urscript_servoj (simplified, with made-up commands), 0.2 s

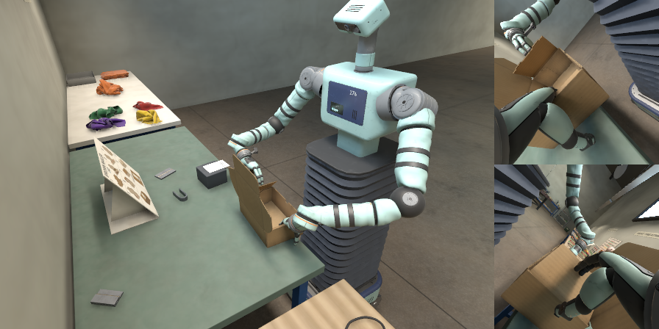R joints 16 32 -18 95 114 -83 -45, 397 -131 900, 3 40 -91, 8 91 41, 65, tips 13 0 104, 18 77 105, 4 78 105. L joints 33 37 -49 82 101 -67 -46, 407 121 800, 0 -2 -100, 3 100 -2, 48, tips 13 -9 104, 17 -70 105, 3 -70 105. Torso joints 336. Base. Camera 907 751 1576, -41 -77 -50, -87 49 -4
right: servoj([0.2853, 0.5661, -0.3227, 1.6585, 1.9975, -1.4407, -0.7878])
right: rq_move(49)
right: set_thumb([0.013, 0.000, 0.104])
right: set_index([0.018, 0.077, 0.105])
right: set_middle([0.004, 0.078, 0.105])
left: servoj([0.5675, 0.6387, -0.8525, 1.4293, 1.7576, -1.1747, -0.8078])
left: rq_move(102)
left: set_thumb([0.013, -0.009, 0.104])
left: set_index([0.017, -0.070, 0.105])
left: set_middle([0.003, -0.070, 0.105])
set_torso([0.336])
set_base([0.000, 0.000, 0.0000])

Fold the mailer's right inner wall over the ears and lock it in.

right: servoj([0.3284, 0.5327, -0.3804, 1.6276, 1.8963, -1.4231, -0.7556])
right: rq_move(45)
right: set_index([0.018, 0.079, 0.105])
right: set_middle([0.004, 0.079, 0.105])
left: servoj([0.5687, 0.6276, -0.8609, 1.4035, 1.7480, -1.1759, -0.8145])
left: rq_move(101)
left: set_middle([0.003, -0.071, 0.105])
set_base([0.000, 0.000, 0.0001])
